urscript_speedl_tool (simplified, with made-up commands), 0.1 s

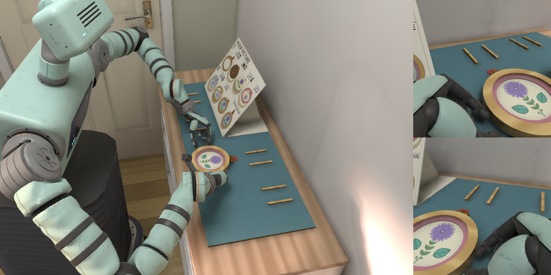R 23 856 751, -25 71 66, 97 12 23, 9, tips 13 24 105, 13 55 105, 5 37 63. L -11 857 896, -4 71 -71, -99 -12 -7, 10, tips 12 -24 104, 13 -55 105, 5 -37 62. Base. Camera 884, 1 68 73, 100 -1 0

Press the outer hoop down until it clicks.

right: speedl(in_tool([0.007, 0.003, 0.002, 0.00, 0.00, 0.00]), a=5)
right: rq_move(225)
right: set_thumb([0.000, 0.000, 0.000])
right: set_index([0.000, 0.000, 0.000])
right: set_middle([0.000, 0.000, 0.000])
left: speedl(in_tool([0.007, -0.001, 0.006, 0.00, 0.00, 0.00]), a=5)
left: rq_move(223)
left: set_thumb([0.000, 0.000, 0.000])
left: set_index([0.000, 0.000, 0.000])
left: set_middle([0.000, 0.000, 0.000])
set_base([0.000, 0.000, 0.00])
